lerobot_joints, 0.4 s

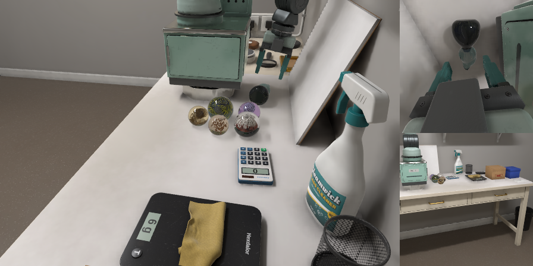R joints -85 40 3 144 -45 8 138, 27 210 93, 6 -17 -98, -11 -98 16, 68. Camera 933 180 425, -82 -19 -54, -22 98 -2
{"j1.pos": -84.7, "j2.pos": 39.6, "j3.pos": 2.8, "j4.pos": 144.0, "j5.pos": -44.5, "j6.pos": 8.4, "j7.pos": 138.0, "grip.pos": 72}

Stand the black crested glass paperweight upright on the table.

{"j1.pos": -93.9, "j2.pos": 49.4, "j3.pos": -7.0, "j4.pos": 143.0, "j5.pos": -44.4, "j6.pos": -3.4, "j7.pos": 139.3, "grip.pos": 72}
